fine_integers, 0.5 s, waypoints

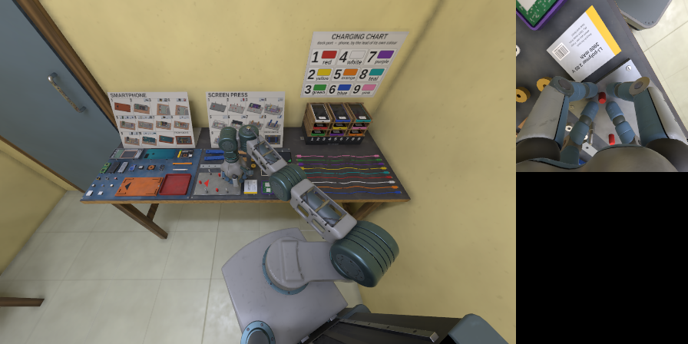R 485 9 32, 0 -1 -100, 32 95 -1, 24, tips 0 -22 157, 22 0 158, 0 22 158, -21 0 158. Base. Head -27 52. Camera 7 129 715, 55 -28 -79, -45 -89 0
48496,866,3183,-5048,-30967,102,2435,0,-2178,15723,2170,0,15790,0,2158,15775,-2105,0,15768,0,0,0,-4633,9074

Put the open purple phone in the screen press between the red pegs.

48496,866,4383,-5047,-30970,103,2465,0,-2161,15771,2127,0,15759,0,2186,15766,-2248,0,15761,14,-1,-2,-4630,9073
